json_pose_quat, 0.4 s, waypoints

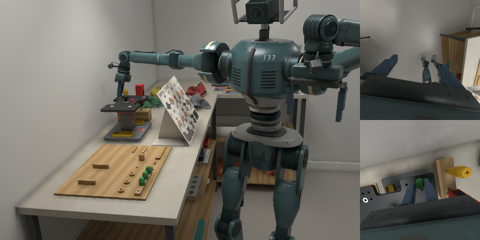R 11 -850 202, 11 -24 -96, -90 -43 0, 22. L 476 326 392, 0 0 -100, 0 -100 0, 110. Base. Camera 1353 554 673, -76 -56 -32, -58 81 -4
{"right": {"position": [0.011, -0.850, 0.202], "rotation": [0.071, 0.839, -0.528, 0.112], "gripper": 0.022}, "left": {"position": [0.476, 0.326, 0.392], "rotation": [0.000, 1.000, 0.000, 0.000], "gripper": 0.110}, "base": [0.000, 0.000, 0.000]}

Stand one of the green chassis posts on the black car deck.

{"right": {"position": [0.011, -0.850, 0.194], "rotation": [0.070, 0.839, -0.528, 0.111], "gripper": 0.008}, "left": {"position": [0.476, 0.325, 0.392]}}
